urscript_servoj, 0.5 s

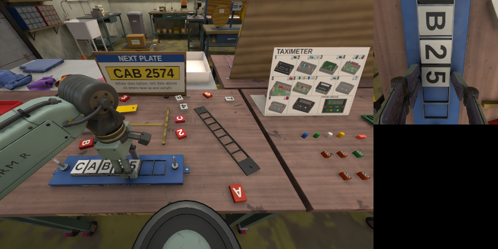R joints -114 107 59 137 -124 -97 -120, 437 173 46, -1 0 -100, 100 0 -1, 53. Torso joints 549. Base. Head 0 45. Camera 237 0 421, 71 0 -71, 0 -100 0
servoj([-1.9897, 1.8598, 1.0366, 2.3862, -2.1658, -1.7014, -2.0876])
rq_move(143)
set_torso([0.549])
set_base([0.000, 0.000, 0.0000])
set_head([-0.0024, 0.7833])

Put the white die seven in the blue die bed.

servoj([-1.9800, 1.8774, 1.0066, 2.3577, -2.1966, -1.7209, -2.0873])
rq_move(120)
set_base([0.000, 0.000, 0.0002])
